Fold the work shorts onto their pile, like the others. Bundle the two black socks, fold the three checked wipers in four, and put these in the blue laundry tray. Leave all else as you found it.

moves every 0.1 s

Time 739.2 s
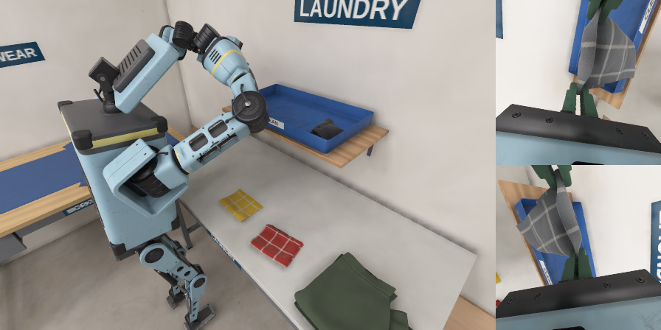C536 R501563504553557563544418537004e503570411 L481561527571557542456582462008e386563546

hold
hold
hold
hold
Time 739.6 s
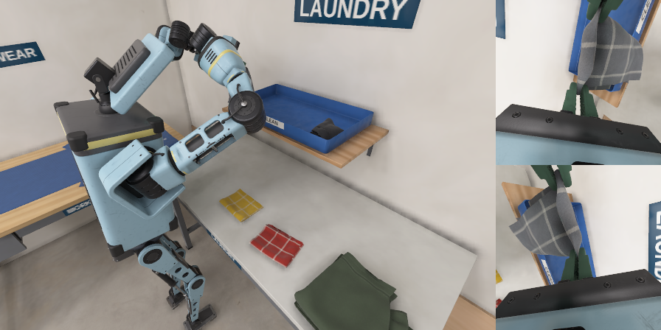C536 R499562503553557563544418537004e503570411 L479561526571557542457582463008e386563546

hold
L499499499
hold
hold
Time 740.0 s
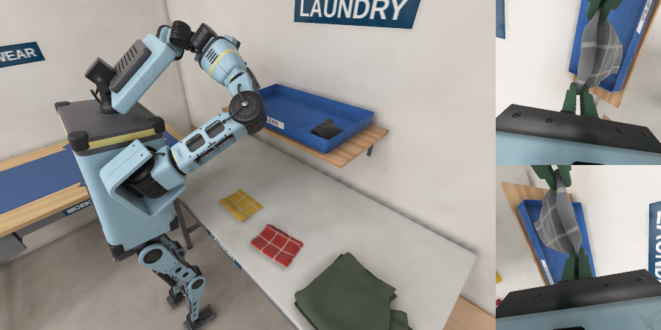C536 R499562502553556563544418537004e503570411 L479561526571556542457582463008e386563546

hold
hold
hold
hold
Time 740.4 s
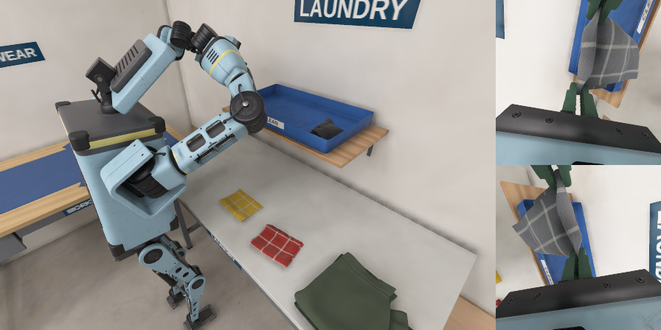C536 R500562503553557563544418537004e503570411 L480561526571557542457582463008e386563546

hold
hold
R500500500 L500500500
hold
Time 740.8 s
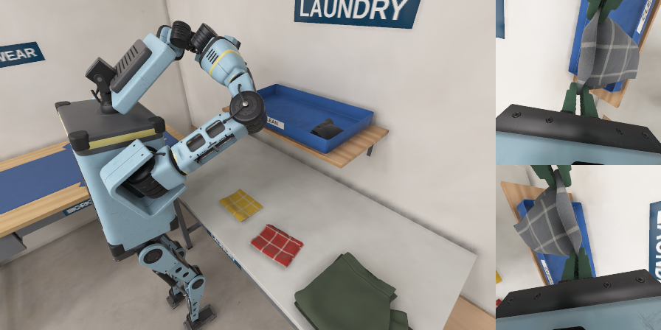C536 R499562503553557563544418537004e503570411 L479561526571557542457582463008e386563546

hold
hold
hold
hold
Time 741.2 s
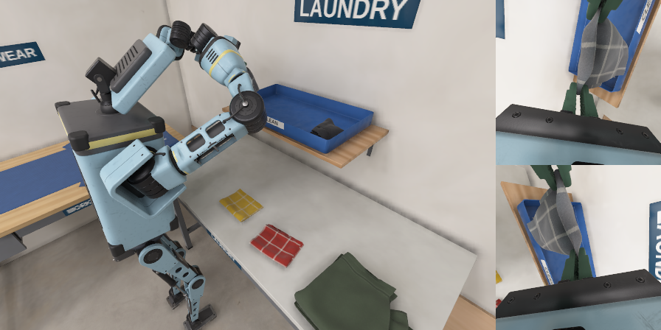C536 R499562503553557563544418537004e503570411 L479561526571557542457582463008e386563546

hold
hold
hold
hold
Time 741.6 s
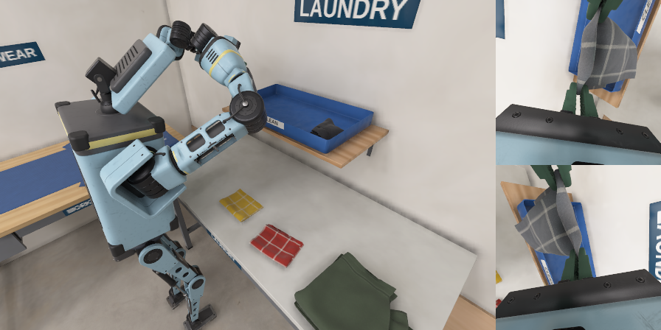C536 R499562503553557563544418537004e503570411 L479561526571557542457582463008e386563546

hold
hold
hold
hold
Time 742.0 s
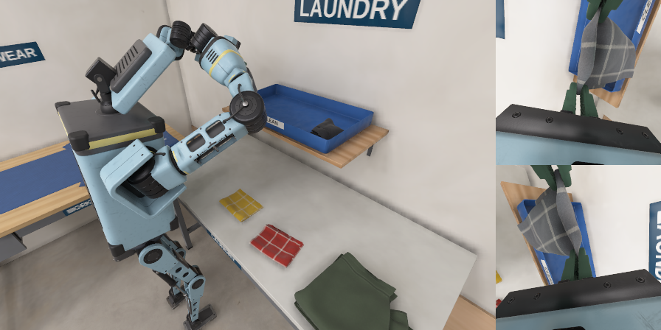C536 R499562503553557563544418537004e503570411 L479561526571557542457582463008e386563546

hold
hold
hold
hold
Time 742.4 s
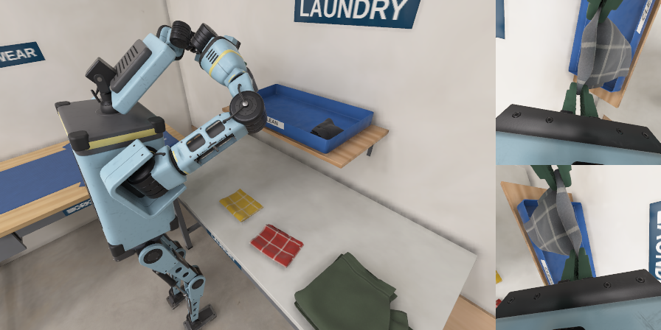C536 R499562503553557563544418537004e503570411 L479561526571557542457582463008e386563546

hold
hold
hold
hold
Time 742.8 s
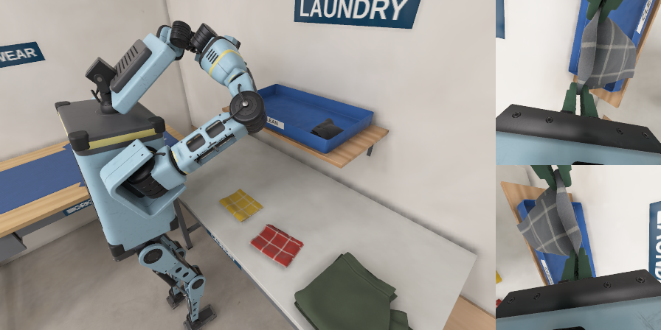C536 R499562503553557563544418537004e503570411 L479561526571557542457582463008e386563546

R512499509501500499500 L512500509501500499500
R523499519502500498500 L523499518502500498500
R528500523502500498500 L528501522502500498500
R527499522502499497500 L527499522502500498500
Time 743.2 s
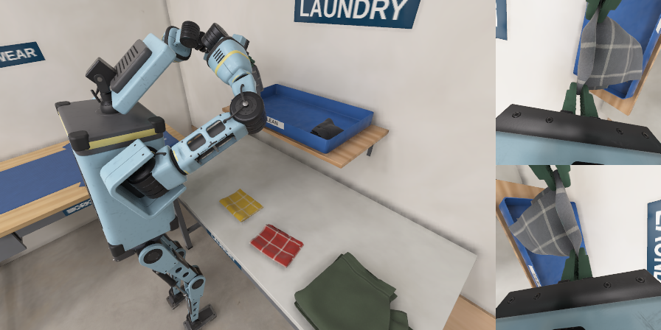C536 R508562509554555564543417535004e503571413 L487561532572555543458583464008e389565545

R525498521502499497500 L525498520502500497500
R524499520503500497500 L524499520502500497500
R524499521503500497500 L525500520502500497500
R525500522502500498500 L525500521503500497500e511502494
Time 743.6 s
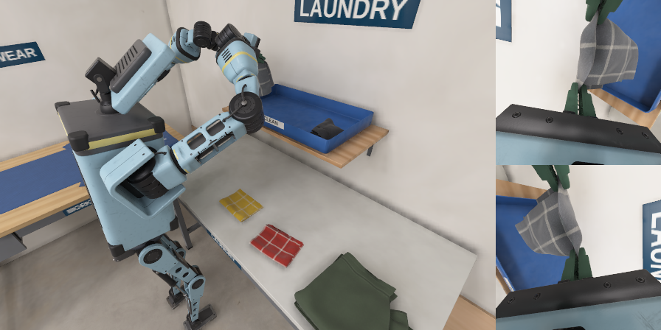C536 R520562519556550566539414533004e501573417 L500560542574550545461586467004e395567543

R525501521503500497500 L525501521503500497500
R524502521504500496500 L525500522503500496500
R525502522504500496500 L525503521503500496490
R525504522503500497500 L525504521503500496500
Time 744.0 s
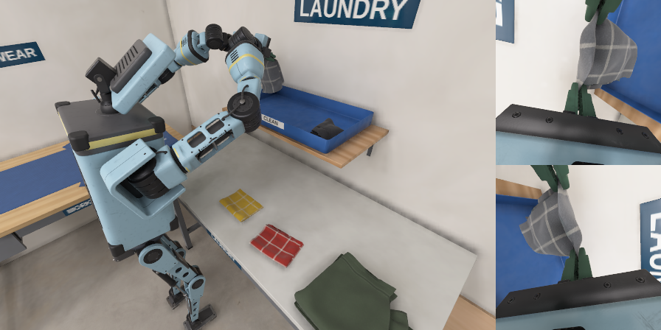C536 R532563528558545568534411530004e499575423 L511561551576545547466589470004e401570539

R525505522503500497500 L525506521503500496500
R524506521504500496500 L524506521504500496500
R522507519504500496500 L522507520504500496500
R521508518504500496500 L521507518503500496500
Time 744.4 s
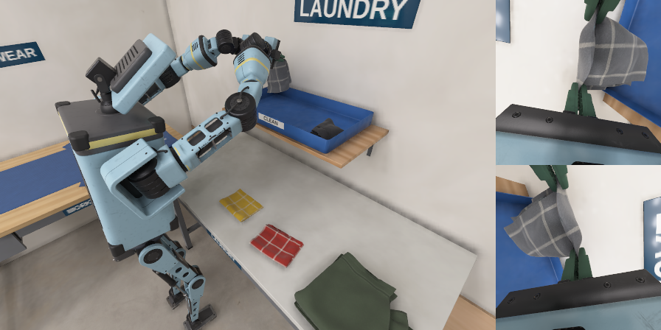C536 R542566537560539570530408526004e496577430 L522565560578539549470592475004e407574535

R519507517503500496500 L519508515503500496500
R517508515503500497500 L517508514503500497500
R515509513503500497500 L516509514503500497500
R515511513503500497500 L515510513503500496500
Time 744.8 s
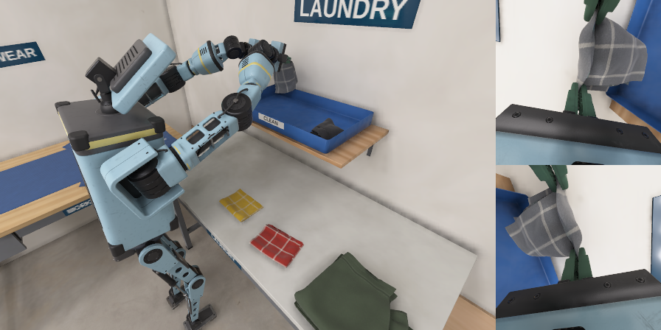C536 R550570543562533571525406522004e493580436 L530569566580533550474594478003e414577530

R513512512503500497500 L514512511503500496500
R511512510503500497500 L511512509502500497500
R506512505 L506513505
R501512500499500501500 L501512501500500501500
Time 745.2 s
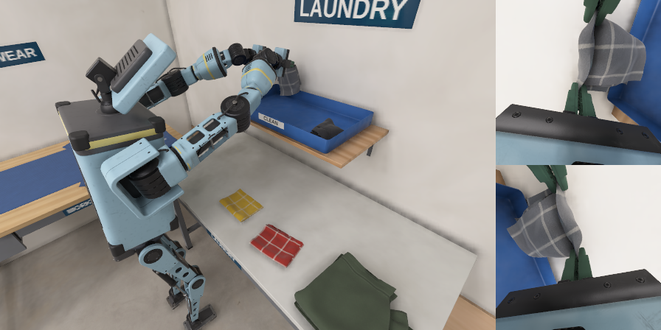C536 R554576546563530572523405520004e491583439 L534574570581530551477595481003e417581527

R495514496497500504500 L495513496497500504500
R491515493495500505500 L490514492495500506500e491499511
R490514490494500506500 L488514491494500506500e490497511
R488511490494500507500 L488512490494500507500e492498508
